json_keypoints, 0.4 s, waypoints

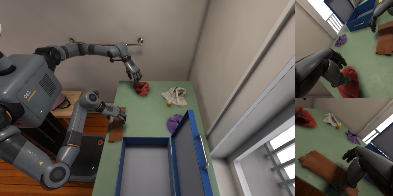R 436 28 71, 0 0 -100, 100 1 0, 77, tips 17 0 124, 28 93 125, 6 94 125, -17 93 121. L 515 310 141, 0 1 -100, -78 63 0, 34, tips 16 -21 124, 26 -72 124, 6 -72 125, -15 -72 121. Base. Camera 666 -450 825, -5 65 -76, 100 5 -2
{"right": {"points": [435.6, 27.6, 191.2, 387.2, 27.3, 71.2, 483.9, 28.5, 71.1], "thumb": [16.6, 0.1, 123.6], "index": [27.8, 92.9, 124.8], "middle": [5.6, 93.6, 124.6], "ring": [-16.7, 92.8, 121.4]}, "left": {"points": [514.9, 308.4, 261.5, 494.3, 326.8, 141.6, 536.3, 292.8, 141.3], "thumb": [16.2, -21.2, 123.9], "index": [25.8, -71.5, 124.5], "middle": [5.6, -72.0, 124.8], "ring": [-14.8, -72.1, 121.3]}, "base": [0.0, 0.0, 0.000]}

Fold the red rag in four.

{"right": {"points": [481.8, 10.0, 227.5, 429.8, 44.4, 114.2, 525.8, 54.2, 114.2], "thumb": [16.6, 0.2, 123.6], "index": [27.4, 92.8, 124.8], "ring": [-16.5, 93.0, 121.4]}, "left": {"points": [545.2, 291.6, 240.9, 535.0, 317.1, 121.0, 557.7, 268.0, 120.8], "thumb": [16.3, -21.1, 123.9], "index": [25.4, -71.6, 124.4], "middle": [5.6, -72.1, 124.8], "ring": [-14.5, -72.2, 121.2]}}
